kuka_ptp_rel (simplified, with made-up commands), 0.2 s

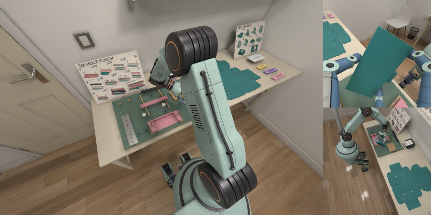R joints 1 34 101 -45 90 -90, 338 -181 957, -58 -70 -42, -57 71 -41, 106, tips 0 -44 147, 58 39 146, -57 39 146. Torso joints 233. Base. Head -26 56. Camera 39 179 1469, 51 -25 -83, -44 -90 0

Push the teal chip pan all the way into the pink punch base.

PTP_REL {A1 -0.06, A2 4.01, A3 -1.05, A4 -4.05, A5 2.28, A6 -4.22}
GRIP(91.1)
